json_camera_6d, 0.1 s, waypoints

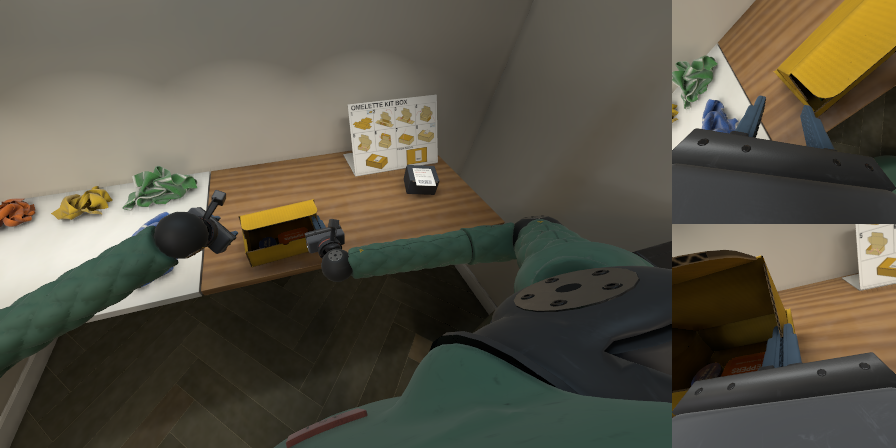R -65 -13 853, -33 -59 73, 94 -24 23, 2. L -298 9 697, -5 -6 100, 75 66 7, 50. Camera 717, 0 -69 -73
{"right": {"position": [-0.065, -0.013, 0.853], "rotation": [-0.037, -0.767, -0.640, 0.942, -0.240, 0.234], "gripper": 0.002}, "left": {"position": [-0.298, 0.009, 0.697], "rotation": [0.660, -0.751, -0.014, 0.750, 0.658, 0.073], "gripper": 0.050}}

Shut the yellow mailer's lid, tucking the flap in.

{"right": {"position": [-0.065, -0.013, 0.853], "rotation": [-0.032, -0.765, -0.644, 0.942, -0.238, 0.236], "gripper": 0.000}, "left": {"position": [-0.276, -0.028, 0.689], "rotation": [0.845, -0.512, 0.154, 0.531, 0.837, -0.131], "gripper": 0.053}}
